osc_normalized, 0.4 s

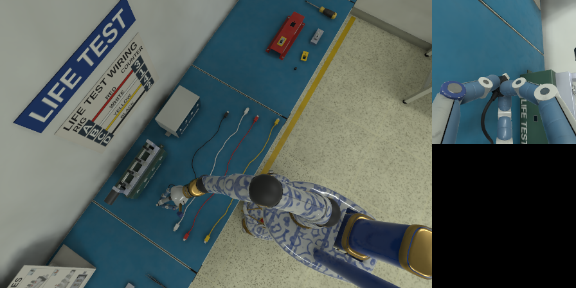R 646 273 59, 57 64 -51, 82 -39 42, 6, tips 0 -14 146, 2 2 141, -13 8 146. Base. Camera 439 149 1139, 11 -21 -97, -89 -46 0

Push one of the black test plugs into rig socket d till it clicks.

[0.025, -0.473, 0.009, 0.005, -0.015, -0.574, 1.00, 0.000, 0.000, 0.000, 0.000, 0.000, 0.000, 0.000, 0.000, 0.000, 0.000, 0.000, 0.000]
